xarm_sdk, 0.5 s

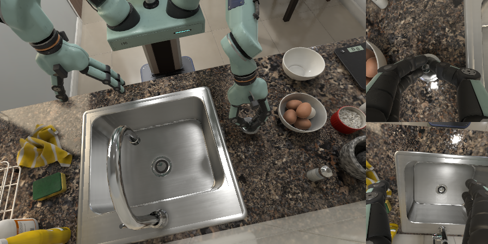R 642 -221 1111, 0 0 -100, 0 100 0, 152, tips 0 -92 177, 15 90 178, -15 90 178. L 796 262 966, 38 17 -91, 3 -98 -18, 7, tips 0 16 175, 15 -8 175, -15 -19 178. Camera 1033 31 1569, -44 1 -90, 19 98 -8
right.set_servo_cartesian([642.0, -221.4, 1111.0, -180.0, 0.0, 180.0])
right.set_gripper_position(850)
right.move_thumb(0.0, -91.7, 176.7)
right.move_index(15.2, 90.1, 178.2)
right.move_middle(-15.2, 90.1, 178.2)
left.set_servo_cartesian([796.0, 262.3, 966.4, -169.0, -22.4, -2.7])
left.set_gripper_position(39)
left.move_thumb(0.0, 16.2, 175.3)
left.move_index(15.2, -8.0, 174.6)
left.move_middle(-15.2, -18.6, 177.9)

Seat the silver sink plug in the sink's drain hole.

right.set_servo_cartesian([642.1, -221.6, 1110.8, -180.0, 0.0, 180.0])
left.set_servo_cartesian([785.6, 149.1, 981.0, -169.0, -22.6, -15.2])
left.set_gripper_position(0)
left.move_thumb(0.0, 11.8, 174.3)
left.move_index(15.2, -10.6, 176.7)
left.move_middle(-15.2, -10.1, 175.1)
